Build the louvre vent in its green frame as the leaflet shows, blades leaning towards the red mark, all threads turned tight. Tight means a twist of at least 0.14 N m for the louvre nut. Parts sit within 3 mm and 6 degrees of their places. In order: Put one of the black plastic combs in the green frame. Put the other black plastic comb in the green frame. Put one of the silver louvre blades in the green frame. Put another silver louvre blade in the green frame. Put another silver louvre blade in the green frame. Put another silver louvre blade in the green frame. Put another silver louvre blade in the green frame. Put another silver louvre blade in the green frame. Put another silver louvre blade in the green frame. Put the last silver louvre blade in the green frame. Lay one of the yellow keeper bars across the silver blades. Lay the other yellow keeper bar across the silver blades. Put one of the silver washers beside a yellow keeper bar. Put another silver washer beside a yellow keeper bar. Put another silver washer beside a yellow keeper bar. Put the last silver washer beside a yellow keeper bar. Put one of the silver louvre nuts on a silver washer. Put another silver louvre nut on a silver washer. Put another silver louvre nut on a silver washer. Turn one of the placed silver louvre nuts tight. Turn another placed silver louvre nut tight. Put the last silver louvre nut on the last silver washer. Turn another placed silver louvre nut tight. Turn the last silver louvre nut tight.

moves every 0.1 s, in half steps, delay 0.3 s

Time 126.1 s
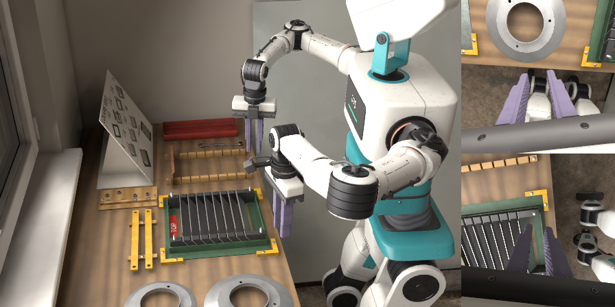C531 R521728645500600500598500479020e560658708 L529725541501600500473500596031e548646469

B500500420
B500500418
B500500417
B500500418
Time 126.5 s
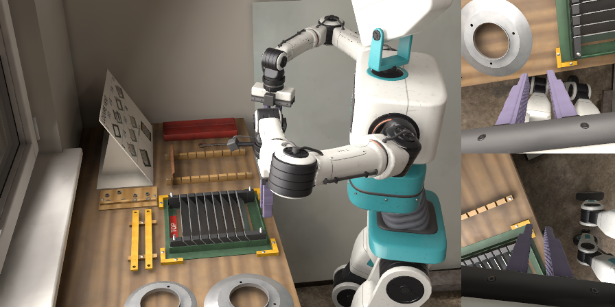C531 R535728663500600500591500459020e583658716 L521725560501600500493500600031e529646483

B500500419
B500500421
B500500423
B500500426
